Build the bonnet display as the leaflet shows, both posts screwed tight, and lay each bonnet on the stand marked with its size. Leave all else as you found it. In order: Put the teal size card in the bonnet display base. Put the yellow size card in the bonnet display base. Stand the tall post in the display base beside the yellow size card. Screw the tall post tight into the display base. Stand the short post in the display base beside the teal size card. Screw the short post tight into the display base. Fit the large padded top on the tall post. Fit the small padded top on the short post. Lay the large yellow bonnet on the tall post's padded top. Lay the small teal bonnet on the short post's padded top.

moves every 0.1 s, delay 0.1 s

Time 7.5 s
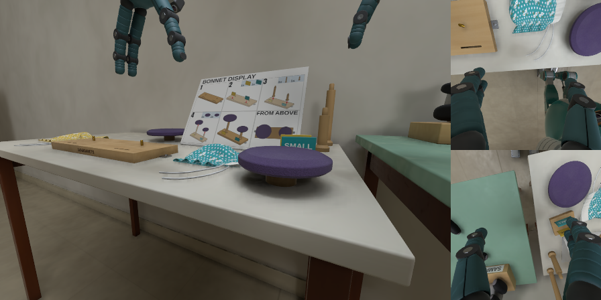C511 R563471312501600500417501556126t500425646i512574647m488574647e599424248 L468476328500600500584500445126t500575645i512426647m488426647e399437308 E535510

hold
R500498500e502503502 L500498500
R500492500e504507505 L500493500e500498503
R500486500e505506507 L500486500e500495505
R500481499e503501507 L500481500e500491506
R499475499501500499500e500496506 L499476500501500500500e500484502
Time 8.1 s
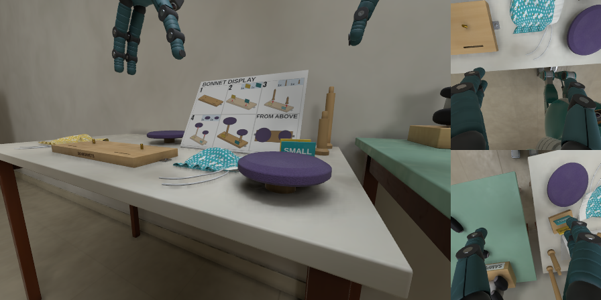C511 R563470312500600500417501556126t500425646i512574647m488574647e600430249 L468475328500600501584500445126t500575645i512426647m488426647e399439309 E535510

R500474500e498493505 L499474499e499476496
R500475500e497489504 L499475499e499470491
R500479499e497488502 L500479500500500499500e498471491
R500480499e497487501 L500480500e498472491
R500479500e496486501 L499479500e499470491
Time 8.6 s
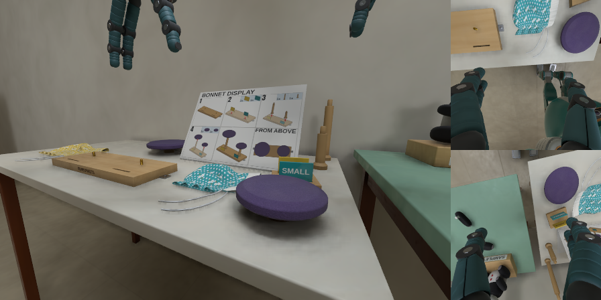C511 R562468310501600501417501556126t500425646i512574647m488574647e599436250 L467473327501600501584500445126t500575645i512426647m488426647e398437305 E535510

R499478500e495485501 L500478500e500468490
R499479500e496485499 L500480499e500469490
R500481499e496485499 L500481499e499469490
R500479500e495484498 L499479500501500500500e499466488
R500478500501500500500e493483498 L499478500e500463486
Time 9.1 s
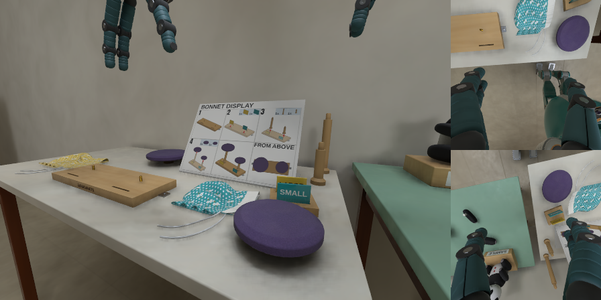C511 R561469309501600501417501556126t500425646i512574647m488574647e595441249 L466474325501600502584500445126t500575645i512426647m488426647e397433299 E535510

R500481500e493484497 L499480500e501463486
R500482500e491485497 L500482500e503462485
R500485501499500500500e489488498 L500484501499499500500e505462485
R501491501e489491498 L500489501e507463487
R502499502499500500500e491498498 L501496502499500500500e507473491
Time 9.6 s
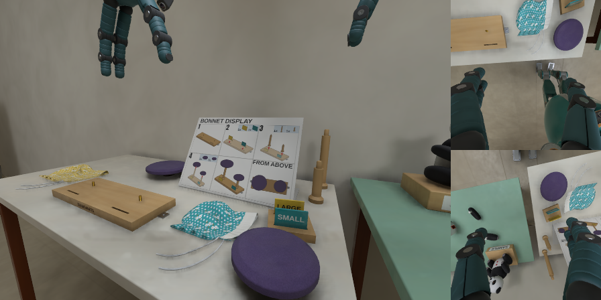C511 R560473308501600501417501556126t500425646i512574647m488574647e590447246 L465478324501600501584500446126t500575645i512426647m488426647e398427289 E535510

R502504502499500501500 L501502502e505489498
L500504501499500501500e502501502
hold
hold
hold
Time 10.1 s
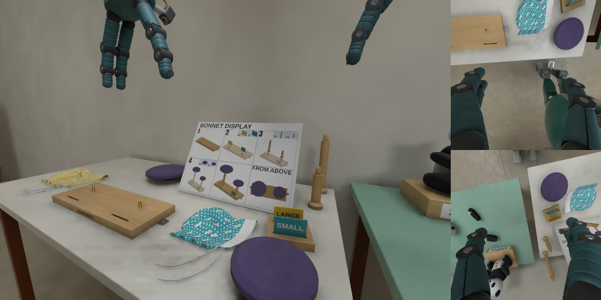C511 R561478308500600499417501556126t500425646i512574647m488574647e588451246 L465482324500600500584500445126t500575645i512426647m488426647e400423287 E535510

L500499500 E493503
E471511
E439523
E409534
E393540
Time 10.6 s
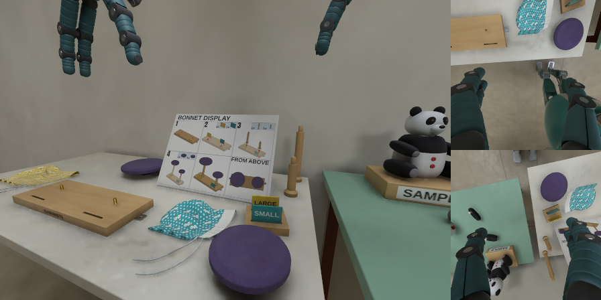C514 R548476316500600500409501542126t500425646i512574647m488574647e584449258 L451481317500600500591500459126t500575645i512426647m488426647e392422271 E526514

E397539
E420530
hold
hold
hold
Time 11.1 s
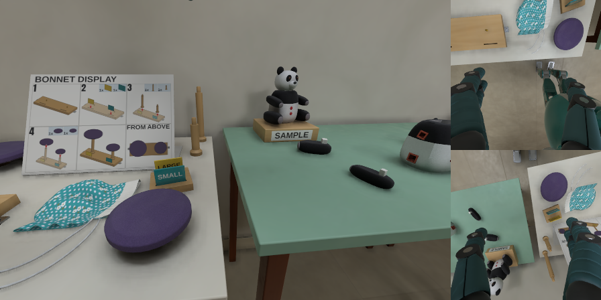C524 R505472326501600500400501500126t500425646i512574647m488574647e562445290 L417477287500600500600500501126t500575645i512426647m488426647e384418220 E501523

hold
hold
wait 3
B501503502
B503507505
B504512508
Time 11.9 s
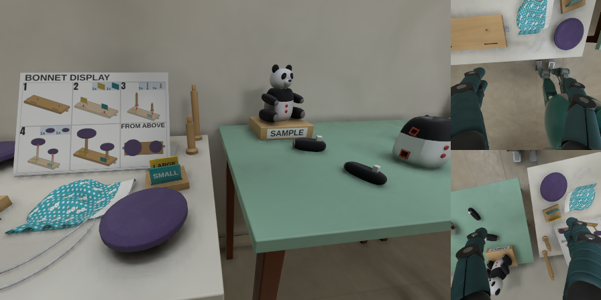C524 R504472326500600500400500498126t500425646i512574647m488574647e561445291 L416477285500600500600500503126t500575645i512426647m488426647e384418218 E500523

B506516511
B507519514
R499500500 B508522517
B509526519
B510529521
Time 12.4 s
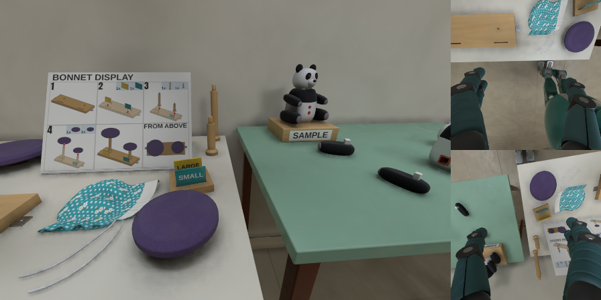C524 R504472326500600500400500498126t500425646i512574647m488574647e563445290 L416477285500600500600500503126t500575645i512426647m488426647e385418218 E500523

B511532523
B512534525
B513536526
B513537527
B513538528
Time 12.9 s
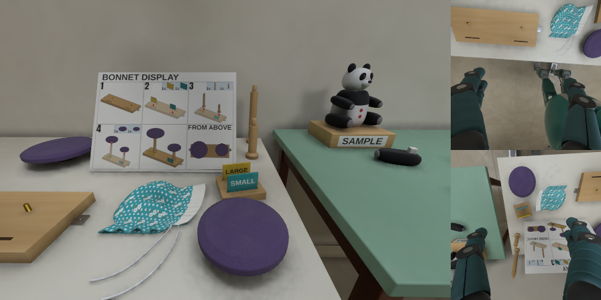C524 R504472326501600500400501498126t500425646i512574647m488574647e564445289 L416477285500600500600500503126t500575645i512426647m488426647e386418218 E500523

B513538528
B513538528
B513538527
B513537527
B513535526
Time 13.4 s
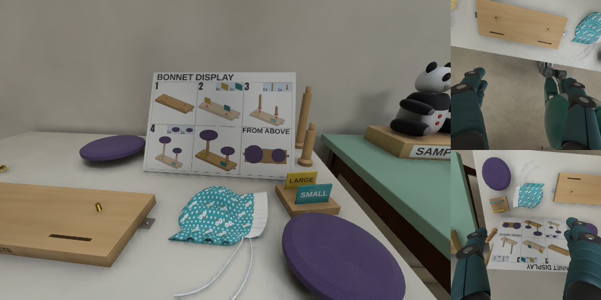C524 R504472326501600500400501498126t500425646i512574647m488574647e564445289 L416477286500600500600500503126t500575645i512426647m488426647e386418218 E500523

B512534525
B511532523
B510529521
B509526519
B508523517
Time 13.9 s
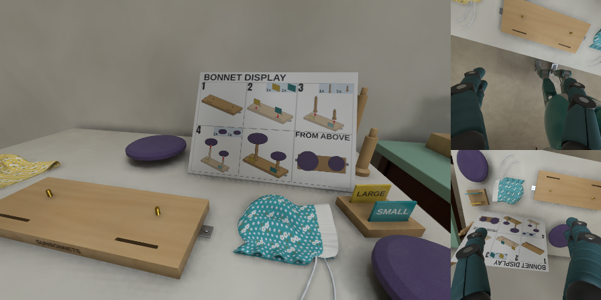C524 R504472326501600500400501498126t500425646i512574647m488574647e563445290 L416477286500600500600500503126t500575645i512426647m488426647e385418218 E500523

B507519514
B506515511
B505511508
B503507506
B501503503
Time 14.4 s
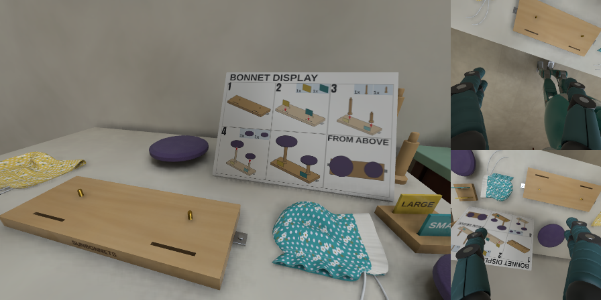C524 R504472326501600500400501498126t500425646i512574647m488574647e562445290 L416477286500600500600500503126t500575645i512426647m488426647e384418218 E500523

hold
hold
hold
hold
hold
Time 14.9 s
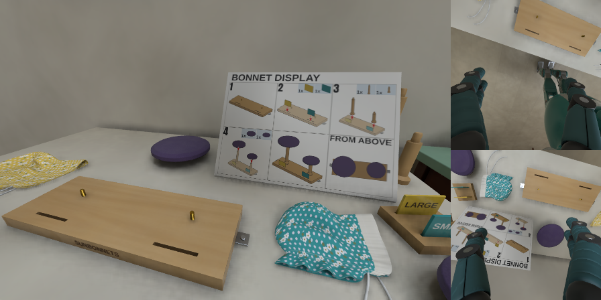C524 R504472326501600500400501498126t500425646i512574647m488574647e561445291 L416477285500600500600500503126t500575645i512426647m488426647e384418218 E500523

hold
hold
R510506497500495500500t500506500i500494500m500494500e514501500
R520514495500489500500t500512500i500488500m500488500e530502498
R531521493500485501500t500511500i500489500m500489500e543501495
R538525491500482501500t500509499i500490499m500490499e551498490
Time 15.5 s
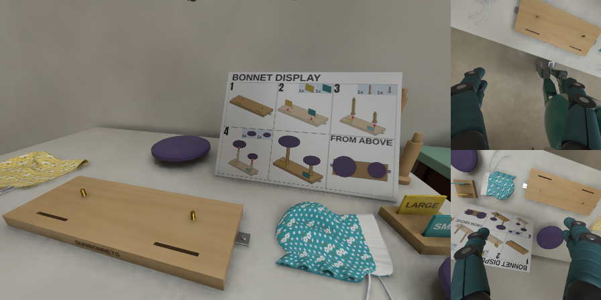C524 R508475325501600500400501490119t500431646i512567647m488567647e567445291 L416477286500600500600500503126t500575645i512426647m488426647e384418218 E500523

R542528489500480501500t500507500i500489500m500489500e553497486
R542528489499479501500t500506500i500489500m500489500e548505486
R542527489499479501500t500506500i500488500m500488500e545513485
R541528489499480501500t500507500i500489500m500489500
R541528490500480501500t500507500i500489500m500489500
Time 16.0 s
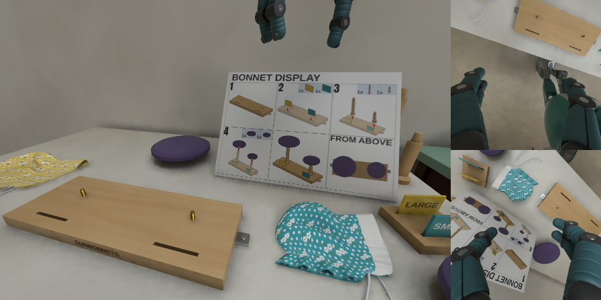C524 R530490320499600499411499455089t500444646i512550647m488550647e594447285 L416477285500600500600500503126t500575645i512426647m488426647e384418218 E500523

R541529490499480500500t500508500i500488500m500488500
R541528490499480500500t500509500i500488500m500488500
R541528490499480500500t500509500i500488500m500488500
R541529490500480500500t500509500i500488500m500488500e531509474
R541529490500480500500t500510500i500488500m500488500e528507473
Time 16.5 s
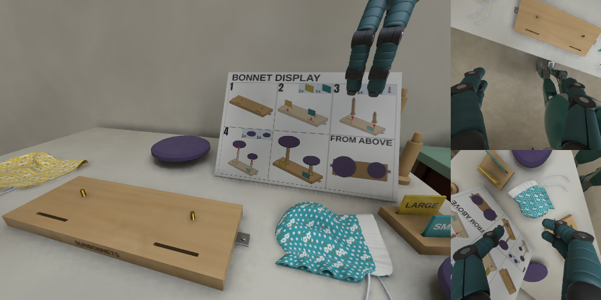C524 R552505315498600498434497425060t500456646i512533647m488533647e614457274 L416477285500600500600500503126t500575645i512426647m488426647e384418218 E500523

R540530490499479501500t500512500i500494500m500494500
R540530490499479501500t500512500i500495500m500495500
R539532490499480500500t500513500
R538531490500480500500t500505498i500494498m500494498
R536533491500480500500t500503500i500499500m500499500
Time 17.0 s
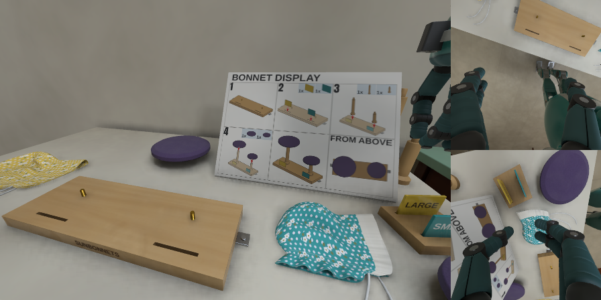C524 R574522310498600495467495406032t500473646i512522647m488522647e628461259 L416477285500600500600500503126t500575645i512426647m488426647e384418218 E500523

R532533492499481499500t500503500
R523529495499484499500
R513522497500488500500t500502500i500501500m500501500
R506512499500494500500
R502504499
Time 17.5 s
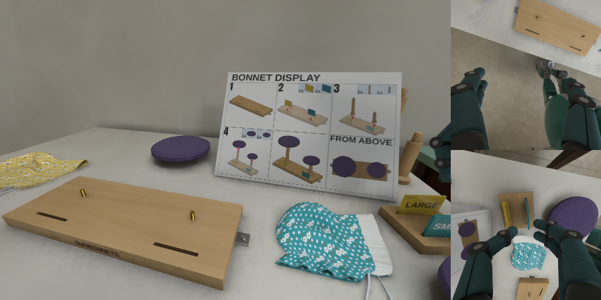C524 R589538306500600494498494400026t500478646i512520647m488520647e633464251 L416477285500600500600500503126t500575645i512426647m488426647e384418218 E500523

hold
R500500500500500500500
hold
hold
R500510497
R501522495
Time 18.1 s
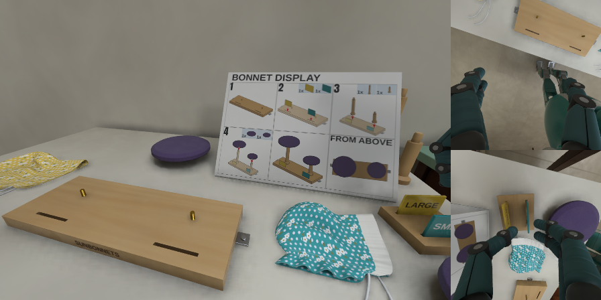C524 R589539306500600494500494400026t500478646i512521647m488521647e633465251 L416477285500600500600500503126t500575645i512426647m488426647e384418218 E500523

R501528495500501500500
R501527497
R500522499
R500517500
R500509501
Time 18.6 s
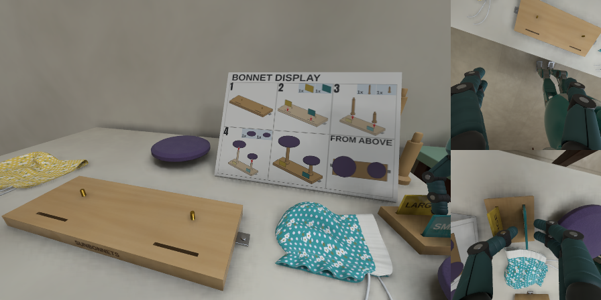C524 R590552304500600494499494400026t500478646i512521647m488521647e633470251 L416477285500600500600500503126t500575645i512426647m488426647e384418218 E500523

hold
hold
Rt500504500i500496500m500496500
Rt500505500i500495500m500495500
Rt500505500i500495500m500495500
Rt500505500i500495500m500495500
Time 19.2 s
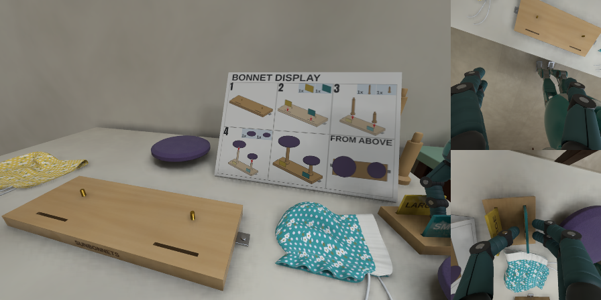C524 R590554304500600494499494400019t500482646i512517647m488517647e633471252 L416477285500600500600500503126t500575645i512426647m488426647e384418218 E500523

Rt500505500i500495500m500495500
Rt500505500i500495500m500495500
Rt500505500i500495500m500495500
Rt500505500i500495500m500495500
Rt500505500i500495500m500495500
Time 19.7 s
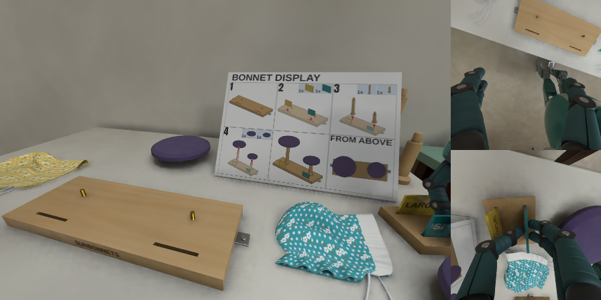C524 R590554304500600494499494400005t500489646i512510647m488510647e633471252 L416477285500600500600500503126t500575645i512426647m488426647e384418218 E500523

Rt500505500i500495500m500495500
Rt500505497i500496498m500496498
Rt500513493i500490495m500490495
Rt500521487i500483491m500483491
Rt500523487i500482491m500482491
R500499500m500482491
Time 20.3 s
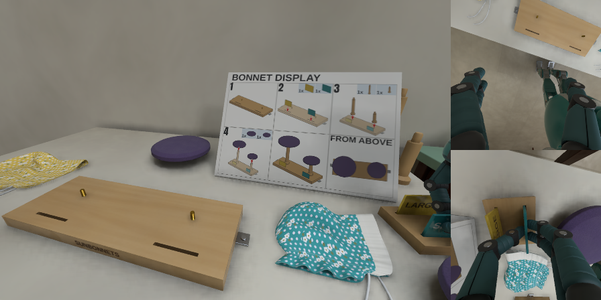C524 R590554304500600494499494400000t500492645i512508646m488508646e633471252 L416477285500600500600500503126t500575645i512426647m488426647e384418218 E500523

R500491500
R499482500i500482491
R492477499
R483476499500501500500
R468480499500503500500
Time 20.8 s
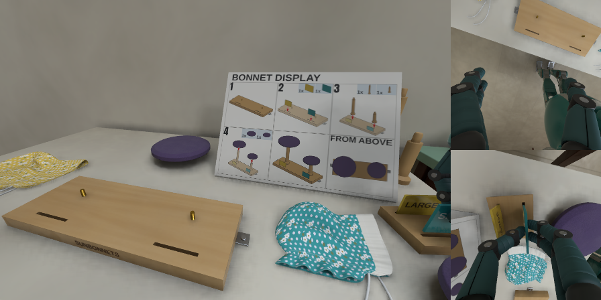C524 R588547304500600494499494400000t500492645i512507646m488508646e634469251 L416477285500600500600500503126t500575645i512426647m488426647e384418218 E500523

R455485498500503500500
R450489497499503500500
R449492498499503500500e479506530
R448494498500503500500
R448495498500503500500
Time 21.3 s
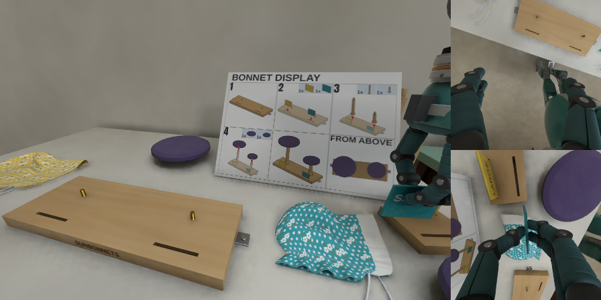C524 R566540303500600494493494400000t500492645i512507646m488508646e626471263 L416477285500600500600500503126t500575645i512426647m488426647e384418218 E500523

R448496498500503501500
R449497498500503501500
R448498497500503500500
R448498497500503500500
R448498498500503500500
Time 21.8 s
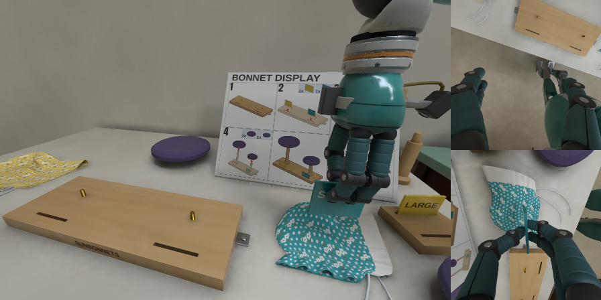C524 R537538301499600494488494401000t500492645i512507646m488508646e608476279 L416477285500600500600500503126t500575645i512426647m488426647e384418218 E500523

R449499498500503500500e456503523
R449499498500503501500e455502520
R448500498500503501500e454503517
R448502498500503501500
R448503498500503500500
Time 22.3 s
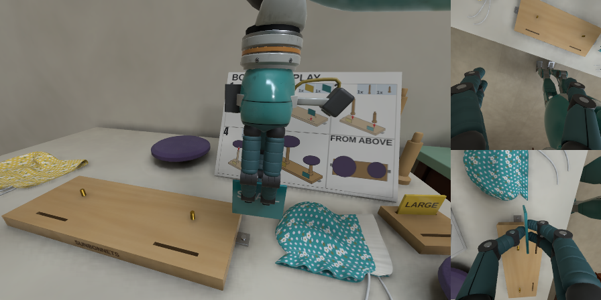C524 R509537299499600494482494402000t500492645i512507646m488507646e584478290 L416477286500600500600500503126t500575645i512426647m488426647e384418218 E500523

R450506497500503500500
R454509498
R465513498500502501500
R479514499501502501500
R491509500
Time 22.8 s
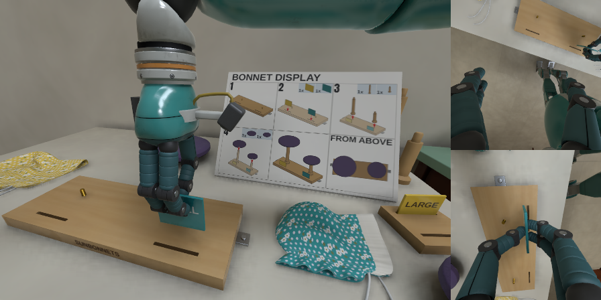C524 R484541297499600493478493403000t500493645i512508646m488508646e559481293 L416477285500600500600500503126t500575645i512426647m488426647e384418218 E500523

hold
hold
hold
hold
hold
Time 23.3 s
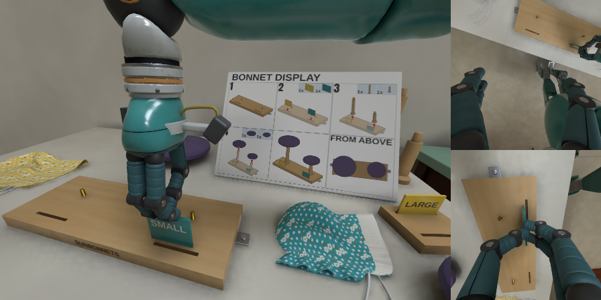C524 R482543297498600494477494403000t500498643i512504645m488504645e557483292 L416476285500600500600500503126t500575645i512426647m488426647e384418218 E500523

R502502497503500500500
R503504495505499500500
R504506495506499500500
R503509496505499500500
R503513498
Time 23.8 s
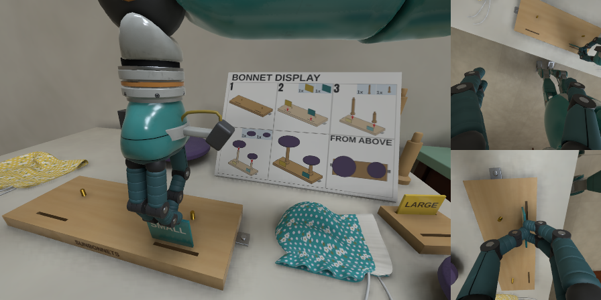C524 R482544296498600501478500403000t500498643i512503644m488503645e559483293 L416477285500600500600500503126t500575645i512426647m488426647e384418218 E500523

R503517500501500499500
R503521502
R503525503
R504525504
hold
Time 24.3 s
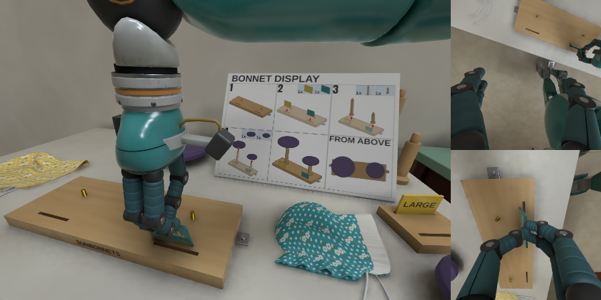C524 R482545294497600503479503402000t500499641i512506644m488505644e559483293 L416477285500600500600500503126t500575645i512426647m488426647e384418219 E500523

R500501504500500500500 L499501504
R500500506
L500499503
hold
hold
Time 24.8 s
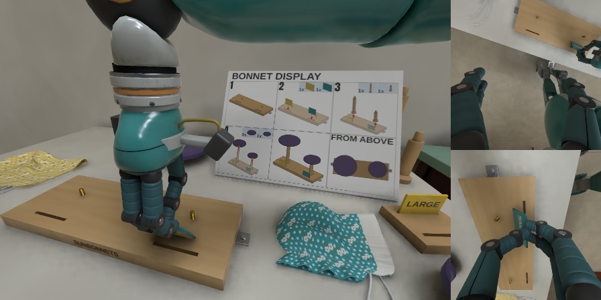C524 R482545294497600502479502402000t500499642i512505645m488505645e559483292 L416477286500600500600500503126t500575645i512426647m488426647e383418218 E500523

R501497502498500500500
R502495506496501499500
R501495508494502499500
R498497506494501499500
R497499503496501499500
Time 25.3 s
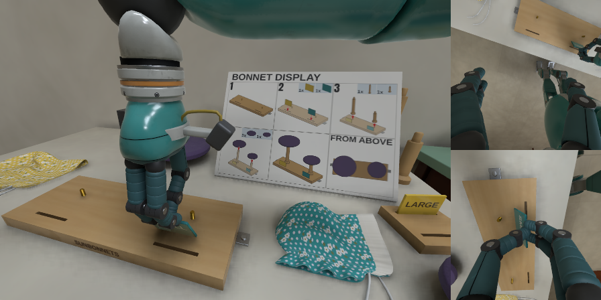C524 R482543296498600498477497403000t500499642i512504645m488504645e558483292 L416477286500600500600500503126t500575645i512426647m488426647e384418218 E500523

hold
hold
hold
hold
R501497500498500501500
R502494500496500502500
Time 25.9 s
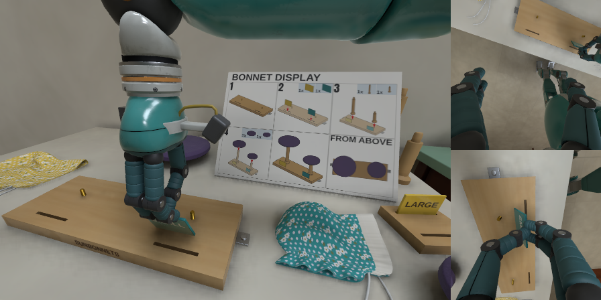C524 R481543297499600494476494403000t500499642i512504645m488504645e557483292 L416477286500600500600500503126t500575645i512426647m488426647e384418218 E500523

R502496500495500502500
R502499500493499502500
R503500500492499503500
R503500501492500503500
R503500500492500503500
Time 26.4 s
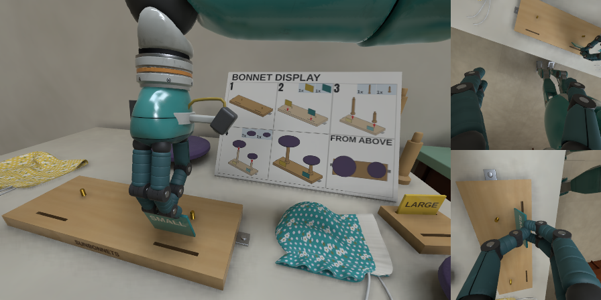C524 R483541296495598483478483404000t500499642i512504645m488504645e559484292 L416477286500600500600500503126t500575645i512426647m488426647e384418218 E500523

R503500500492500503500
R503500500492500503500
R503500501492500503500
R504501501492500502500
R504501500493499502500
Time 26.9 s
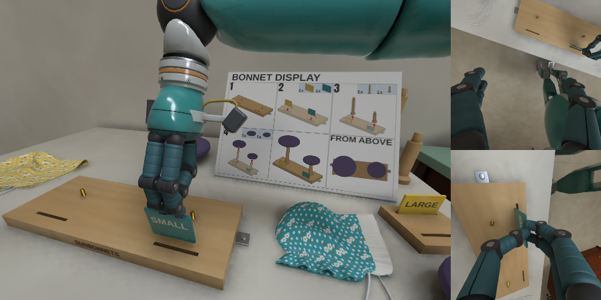C524 R484541296490594469479467408000t500499642i512504645m488504645e561487292 L416477286500600500600500503126t500575645i512426647m488426647e384418218 E500523

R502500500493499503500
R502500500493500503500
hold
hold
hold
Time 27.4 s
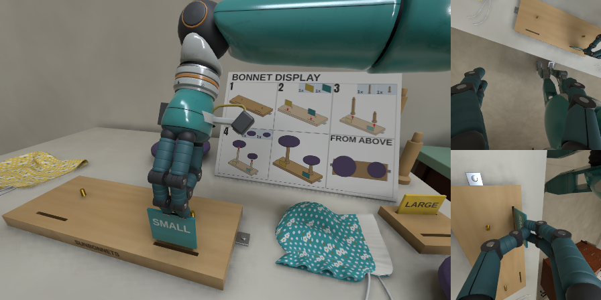C524 R485541296487590458481456412000t500499642i512504645m488504645e562490291 L416477286500600500600500503126t500575645i512426647m488426647e384418218 E500523

hold
hold
R500506500500499499500
R500511500
R500512499
R500511500
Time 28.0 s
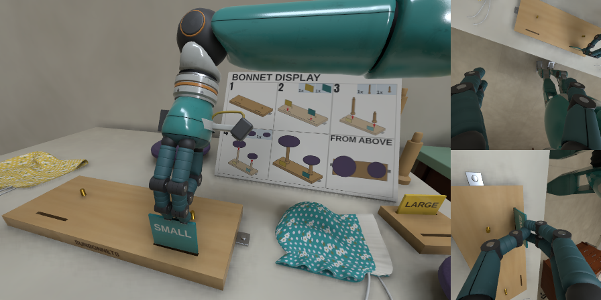C524 R486544296488590458481456412000t500499642i512504645m488504645e561491291 L416477286500600500600500503126t500575645i512426647m488426647e384418218 E500523

R500510500
R500510500e499500499
R500506500501500500500e499498500
hold
L500501500
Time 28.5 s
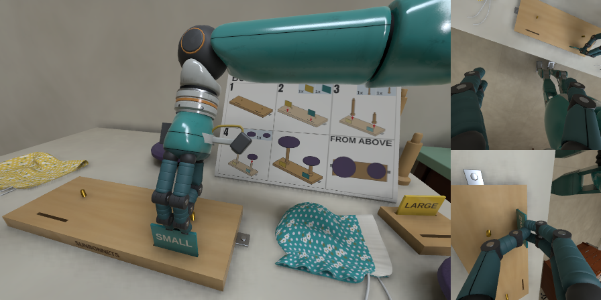C524 R485548296488590458481457412000t500499642i512505645m488504645e561492290 L416477286500600500600500503126t500575645i512426647m488426647e384418218 E500523

hold
Rt500515491
Rt500507496i500492496m500492496
Rt500491501i500506500m500506500
Rt500482503i500515501m500515501
Rt500480504i500517502m500516502
Ri500515502
